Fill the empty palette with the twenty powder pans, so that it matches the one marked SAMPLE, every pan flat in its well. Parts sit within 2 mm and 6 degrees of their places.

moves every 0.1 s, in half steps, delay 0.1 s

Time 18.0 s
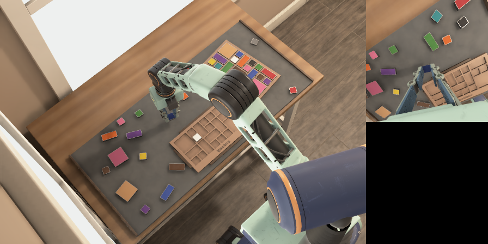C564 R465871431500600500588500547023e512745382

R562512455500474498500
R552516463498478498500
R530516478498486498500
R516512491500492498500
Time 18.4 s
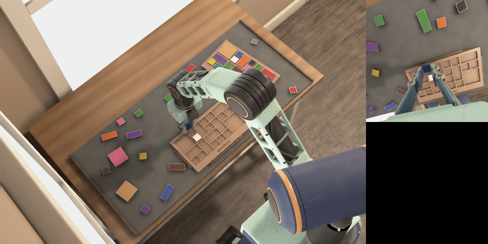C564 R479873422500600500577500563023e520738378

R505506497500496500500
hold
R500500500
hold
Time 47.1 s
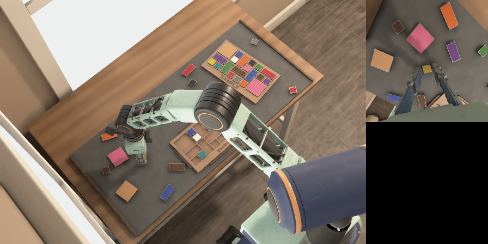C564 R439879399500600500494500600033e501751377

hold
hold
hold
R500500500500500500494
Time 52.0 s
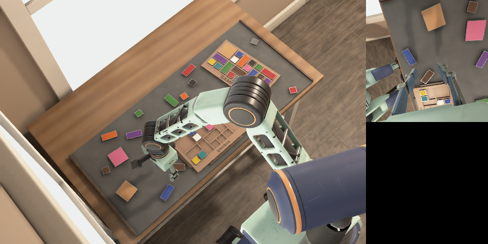C564 R456872381501600500427500568063e518737373

R399500455500492502500
R400504457498490502500
R411508463498490502500
R429510469500492502500
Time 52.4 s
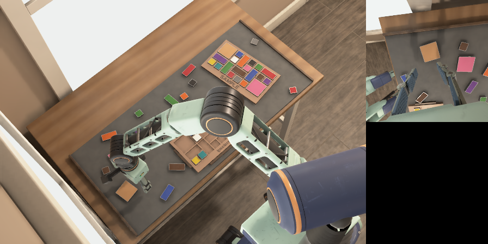C564 R434873372501600500422501563063e504746371

R455508478
R480506490
R494502499
hold
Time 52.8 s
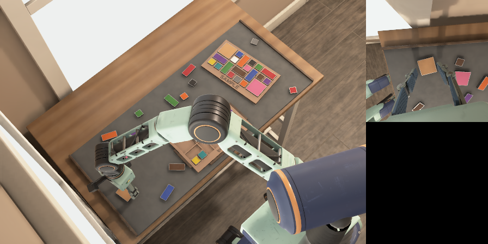C564 R426874368501600500421501561063e497752370

hold
hold
R500512500
R500524500500498500500
R500524500
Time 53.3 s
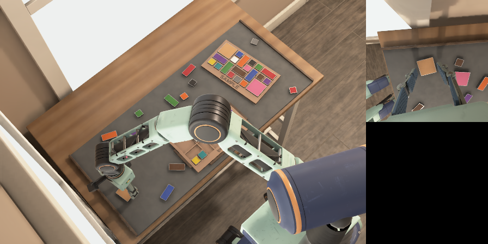C564 R426875368500600500421500561063e497752370

R502516500
hold
R500502500
hold
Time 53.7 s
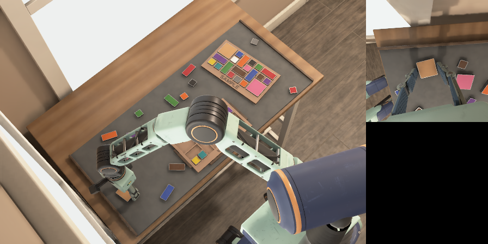C564 R426879368500600500420500560063e495754370

hold
R500500500500500500487
hold
hold
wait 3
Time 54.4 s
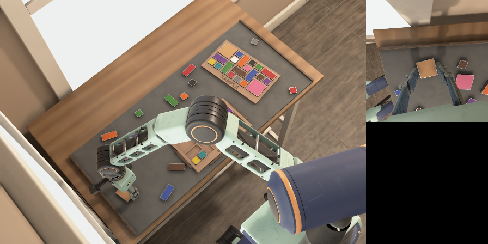C564 R426879368500600500420500560054e495754370

hold
hold
R500500500500500500494
hold
hold
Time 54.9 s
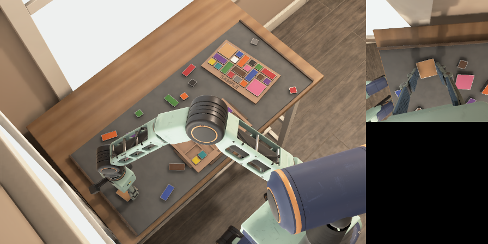C564 R426879368500600500420500560053e495754370

R500490500
R503478504
R517468515500502500500
R536464529500506500500
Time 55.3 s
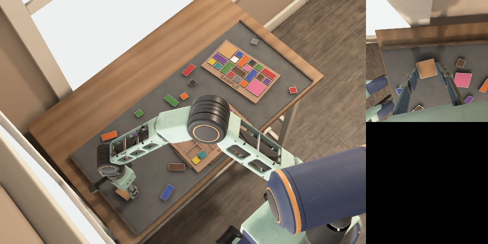C564 R426876369500600500420500560053e496753370

R559472549498508500500e549460511
R574484565498508500500
R582496573500508498500
R584500573502510498500
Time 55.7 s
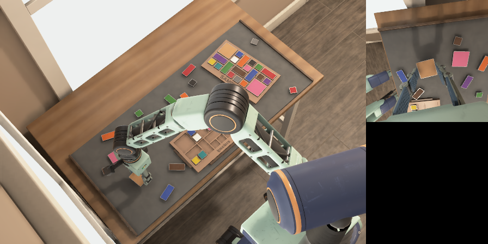C564 R440871381499600500424500565053e507745373

R584500571500510498500
R584500575500508498500
R582504575500508500500
R584508573500510498500
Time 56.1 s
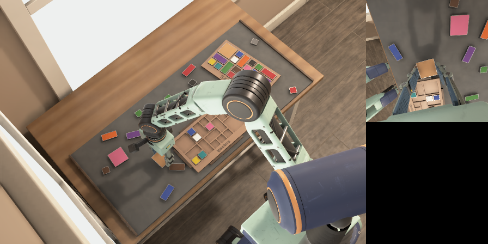C564 R459871396500600499428500570053e518739378

R574512565502510498500
R559516551502508500500
R537514531
R517510515500502498500
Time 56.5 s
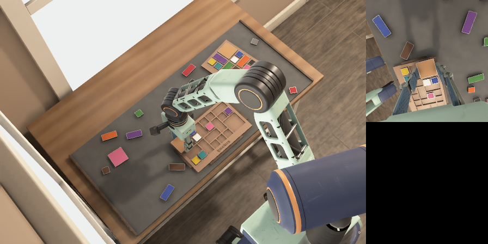C564 R474874409499600500433500574053e526737382

R505506505
hold
hold
hold
R498508500
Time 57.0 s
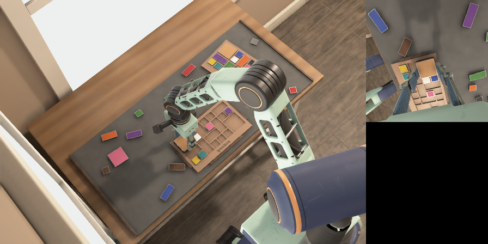C564 R475875410500600500433501575053e526738383

R500514500
R500514500500500502500
R500510500
hold
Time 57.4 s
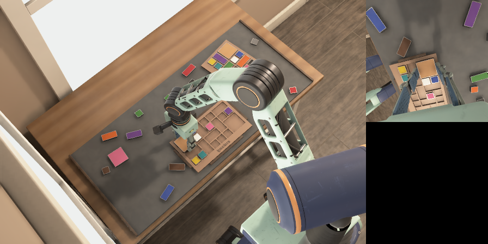C564 R475877410500600500434500575053e525739384

hold
hold
R500500500500500500510
R500500500500500500509
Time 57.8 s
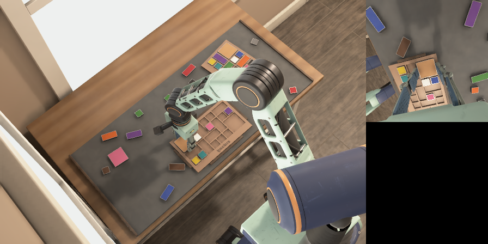C564 R475878410500600500434500575053e525739385

hold
hold
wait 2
R500494498
R495486497500500500470
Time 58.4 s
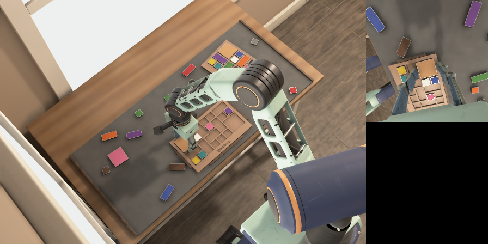C564 R475877410500600500434500575062e525739385

R480478492500504500500
R458476486500508500500
R432484477500510498500
R414492470500512498500
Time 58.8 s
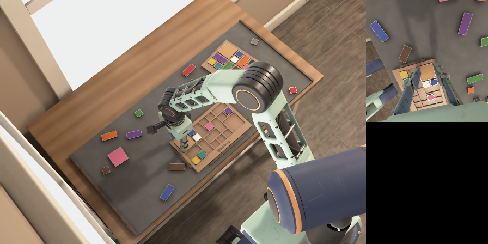C564 R468873408500600500437500577036e524738382

R404496466500514500500
R401498465500514502500
R404500466500512502500
R402500467500512502500
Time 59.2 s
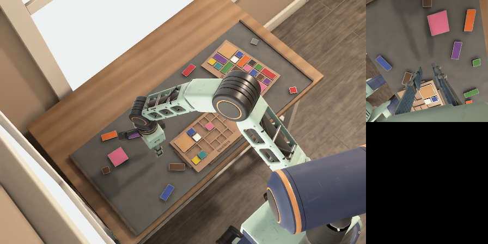C564 R447872401500600500445500583032e512744380

R401500465500514502500
R401500465500514500500
R402502467500514502500
R404504466500514502500
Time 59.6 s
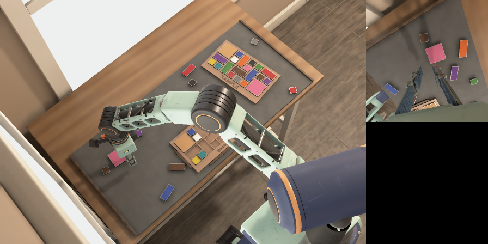C564 R426872393501600500453501588032e499753377

R414506470500512502500
R430508475500510502500
R456508484500508502500
R478506492
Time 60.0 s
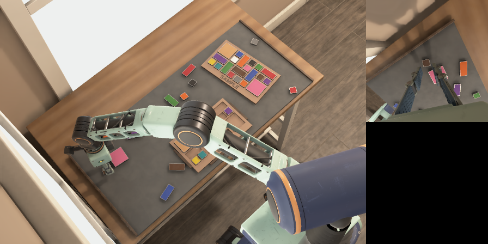C564 R408874388501600500461500592032e488766373

hold
hold
hold
R500514500
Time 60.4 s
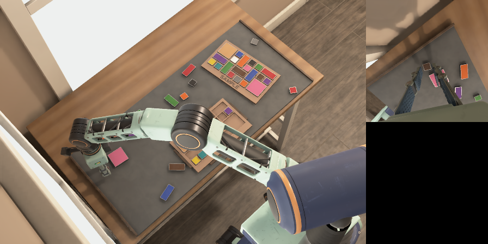C564 R407874387500600500462500593032e486768372

R500526500
R500524500
R500514500
hold
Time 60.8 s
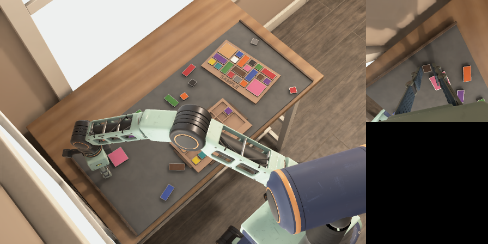C564 R407878387500600500462500593032e485769373

hold
hold
R500500500500500500487
hold
hold
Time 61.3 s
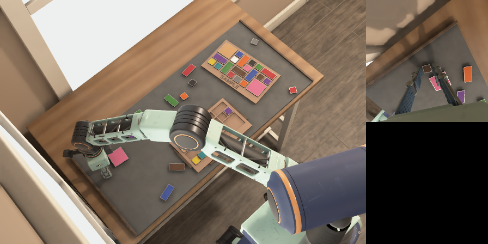C564 R407879387500600500462500593032e485770373

hold
hold
R500500500500500500494
hold
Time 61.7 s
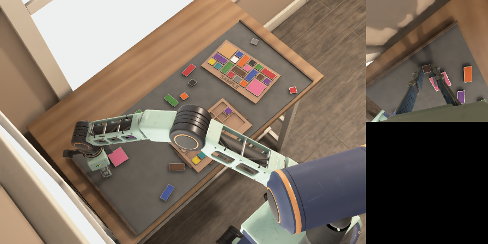C564 R407879387500600500462500593024e485770373

hold
R500490500
R505478503
R520466510500498500500
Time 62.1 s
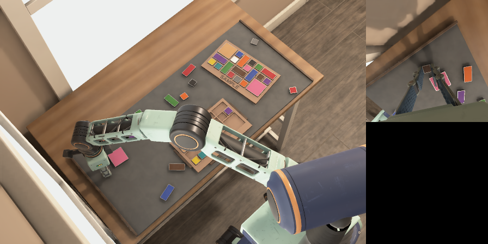C564 R407878387500600500462500593023e485769372

R541462520500496500500
R567472531500494500500
R588486542498492500500
R597494548498490498500
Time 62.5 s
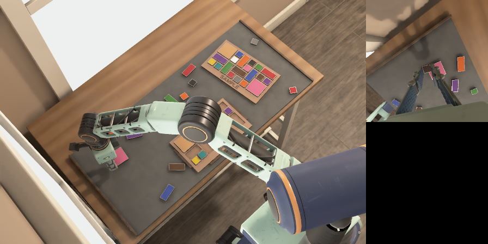C564 R416871391499600501460499592023e492760374

R599498547500490498500
R599500547500490498500
R599500547500490498500
R599500547500492498500
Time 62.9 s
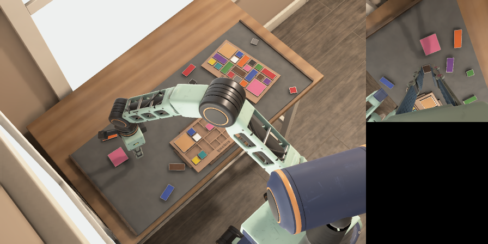C564 R437871401499600500453500588023e506749380

R597500546500492498500
R597500548502490498500
R600502549502490498500
R601502547500492498500
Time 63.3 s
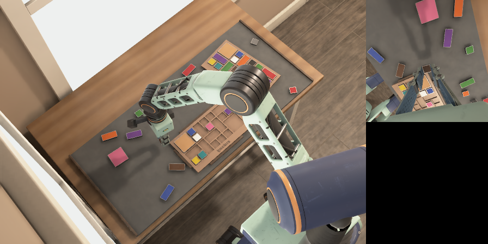C564 R459871412499600500447500585023e519741383

R599500547500492498500
R599500547500490498500
R599500547500490498500
R599502547500492500500
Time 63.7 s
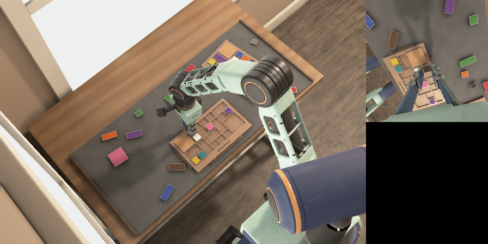C564 R481871422500600500441500581023e531737386

R597506546500492500500
R588512542500492498500
R570518535502492498500
R543516522
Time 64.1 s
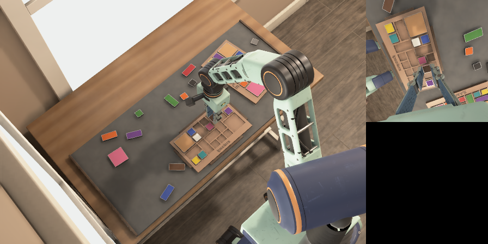C564 R502872431499600499436500577023e542736389

R520512510500498500500
hold
R500502502
hold
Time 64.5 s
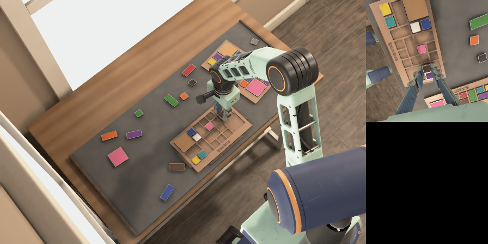C564 R508875435499600499434500575023e544737391

hold
R500508500
R500514500
R500514500
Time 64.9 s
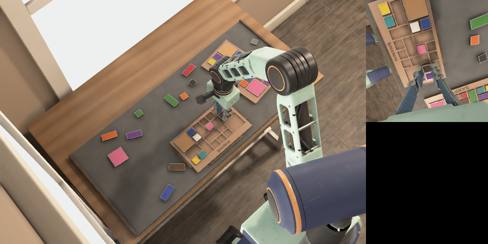C564 R508876435499600499434500575023e544737392

R502508500
hold
R500502500
hold
hold
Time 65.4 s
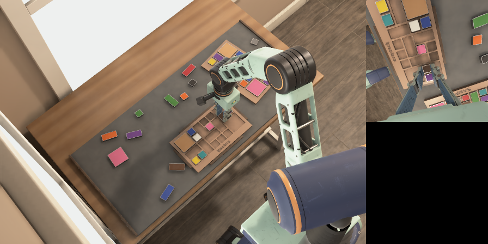C564 R508878435499600499434500575023e543738393

R500500500500500500510
R500500500500500500509
hold
hold
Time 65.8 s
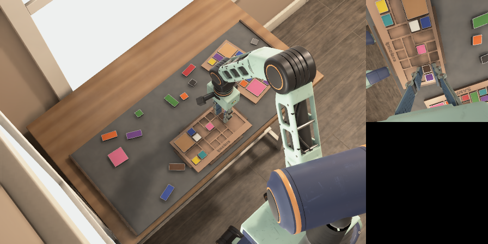C564 R508878435499600499434500575033e543738393

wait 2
R500492500
R504484501
R520476506500506500500
R540474515500512500500
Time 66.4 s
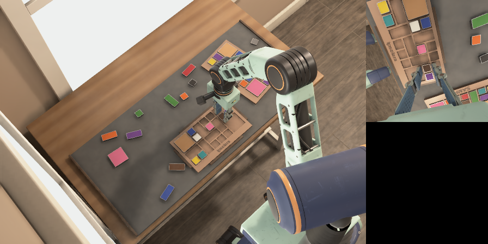C564 R508876435499600500434500575033e544737392

R562482524500516500500
R582490533500520500500
R593496536500524498500
R595500536500524498500
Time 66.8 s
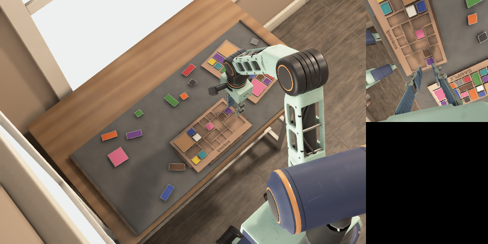C564 R521872440499600500443500582033e550735390

R593500535500524500500
R595500536500524500500
R593500536500524500500
R595502536500524498500
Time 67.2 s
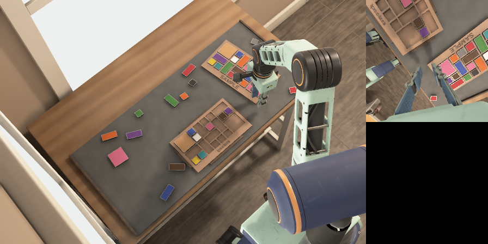C564 R542872447499600500460500591033e558735391

R595502536502524498500
R591504535502522500500
R582508531500522500500
R568510525500520498500
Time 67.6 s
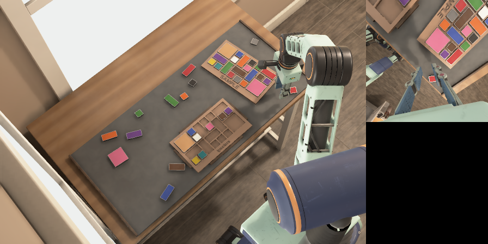C564 R562872455499600500476500597033e566738395

R540508516502512498500
R518506509502506500500
hold
hold
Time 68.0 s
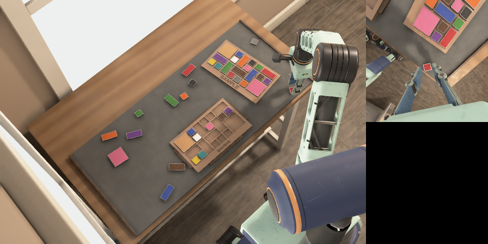C564 R572874459500600500487500599033e570740398

hold
hold
R500512500
R500524500
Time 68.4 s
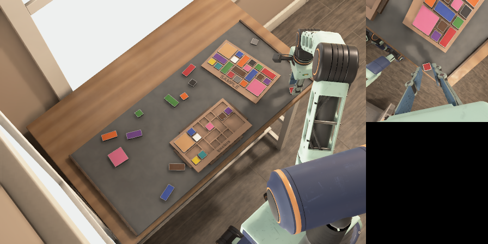C564 R573874459500600500487500599033e570740398

R500522500
R500514500
hold
hold
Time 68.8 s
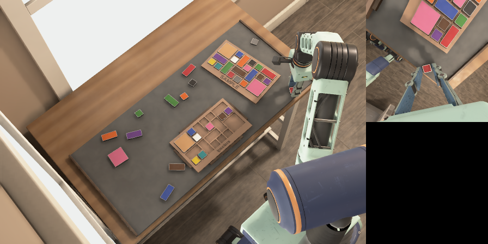C564 R573878459500600500487500599033e570742400

R500500500
hold
R500500500500500500487
hold
hold
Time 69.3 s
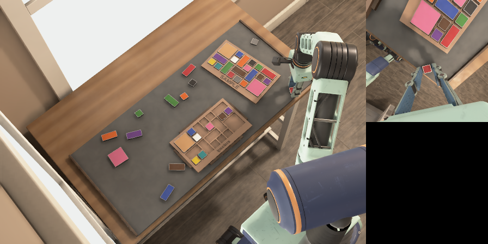C564 R573879459500600500487500599030e570742400

hold
hold
R500500500500500500494
hold
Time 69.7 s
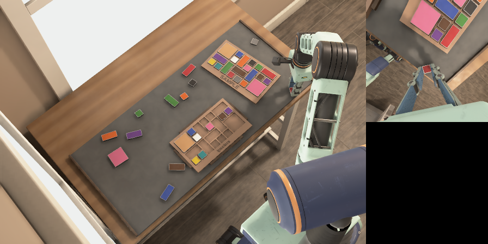C564 R573879459500600500487500599024e570742400

hold
R500490500
R495478497500502500500
R481468485500508500500
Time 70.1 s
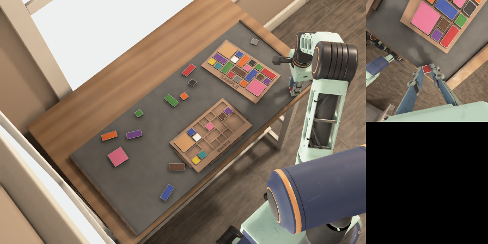C564 R573877459500600500487500599023e570742400

R462464473500516498500
R440472457498524498500
R422486444498530500500
R412496438500534500500
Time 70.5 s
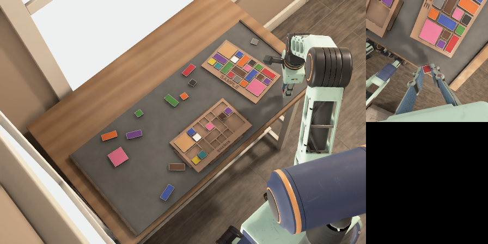C564 R562871452500600500501500600023e564736393

R410498436500534500500
R409500435498534502500
R410500436498534502500
R410500436498534500500
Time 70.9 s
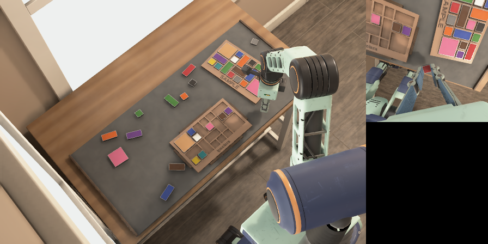C564 R543870438500600500527500596023e554731385

R412500436498534500500
R412502436498534502500
R412502436498534502500
R410502438500534500500
